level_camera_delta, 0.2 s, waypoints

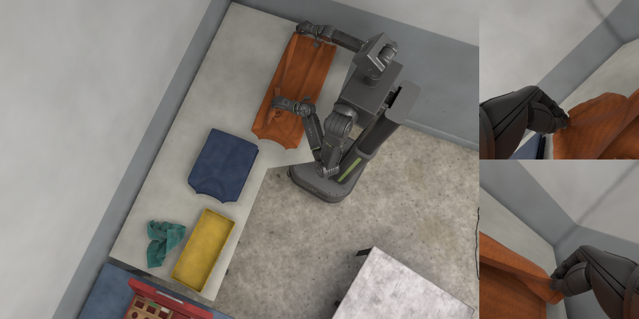R 281 1952 1327, -39 88 27, -73 -47 49, 0, tips 12 31 105, 18 42 105, 5 45 106, -11 38 103, -24 40 92. L 134 1876 856, -42 88 22, 78 48 -40, 0, tips 11 -35 105, 18 -43 106, 4 -42 106, -11 -38 102, -23 -40 92. Base. Camera 2825, -3 96 28, 100 3 0

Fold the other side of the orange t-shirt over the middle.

R506515498503500505500t507542473i497476486m499486492r500501499l500500500 L540534484503504505500t508459473i497524486m500513492r500500500l500500500 B500500500
